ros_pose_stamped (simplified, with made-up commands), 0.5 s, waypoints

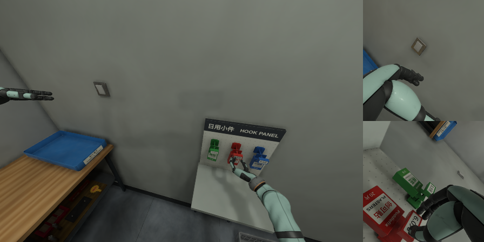R 532 -150 237, 100 1 -6, -1 100 0, 22, tips 13 22 104, 18 56 105, 3 56 105. L 278 467 624, 67 -70 -26, -63 -72 30, 81, tips 13 10 103, 18 -89 104, 3 -89 105. Base. Camera 81 25 750, 80 21 -57, 26 -97 0
right_pose: {position: {x: 0.5324, y: -0.1505, z: 0.2371}, orientation: {x: -0.001, y: 0.727, z: 0.003, w: 0.687}}
right_gripper: {position: 0.0215}
right_thumb: {thumb_x: 0.0130, thumb_y: 0.0220, thumb_z: 0.1044}
right_index: {index_x: 0.0178, index_y: 0.0558, index_z: 0.1055}
right_middle: {middle_x: 0.0031, middle_y: 0.0565, middle_z: 0.1054}
left_pose: {position: {x: 0.2781, y: 0.4666, z: 0.6239}, orientation: {x: 0.769, y: -0.190, z: 0.517, w: 0.324}}
left_gripper: {position: 0.0806}
left_thumb: {thumb_x: 0.0127, thumb_y: 0.0103, thumb_z: 0.1033}
left_index: {index_x: 0.0178, index_y: -0.0890, index_z: 0.1043}
left_middle: {middle_x: 0.0034, middle_y: -0.0895, middle_z: 0.1053}
base: {forward: 0.0000, left: 0.0000, turn_left: 0.000}

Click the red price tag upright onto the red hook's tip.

right_pose: {position: {x: 0.5447, y: -0.1504, z: 0.2371}, orientation: {x: -0.001, y: 0.727, z: 0.003, w: 0.687}}
right_thumb: {thumb_x: 0.0130, thumb_y: 0.0222, thumb_z: 0.1043}
right_index: {index_x: 0.0178, index_y: 0.0566, index_z: 0.1053}
right_middle: {middle_x: 0.0031, middle_y: 0.0565, middle_z: 0.1058}
left_pose: {position: {x: 0.2771, y: 0.4667, z: 0.6241}, orientation: {x: 0.769, y: -0.190, z: 0.516, w: 0.324}}
